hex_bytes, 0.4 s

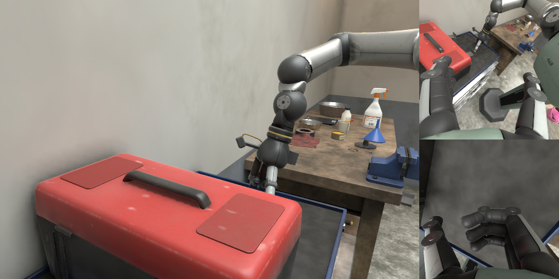R 133 345 655, -26 95 -17, 0 17 99, 55, tips 0 -94 133, 23 -22 98, 0 -22 98, -23 -22 98. L 241 11 215, -4 47 88, 97 -19 15, 126, tips 0 76 145, 23 -74 147, 0 -74 147, -23 -74 147. Camera 403, 1 30 96, 100 -4 0

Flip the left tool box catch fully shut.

8226BF9C280880A7FE8FE8008008008008008008008008008008008008007FB802800800800000800800800800800800800800800800800800
